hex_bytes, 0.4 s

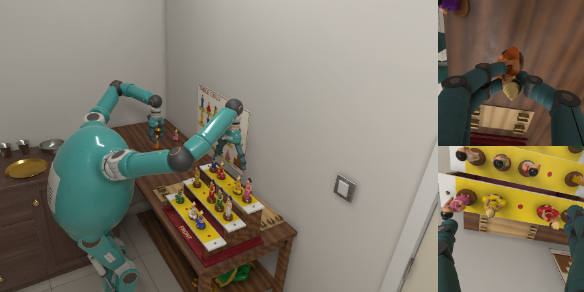R 86 702 1263, 0 100 1, -72 0 69, 126, tips 0 -75 145, 12 75 146, -12 74 146. L -309 877 1770, 1 100 1, 76 -1 65, 9, tips 0 13 145, 12 -12 147, -12 -15 146. Base. Camera 1907, 2 45 89, 100 -5 0

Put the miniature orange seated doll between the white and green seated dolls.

80080080080080080000080080080080080080080080080039768072A7FB80E781FFF800800800800800800800800800800800800
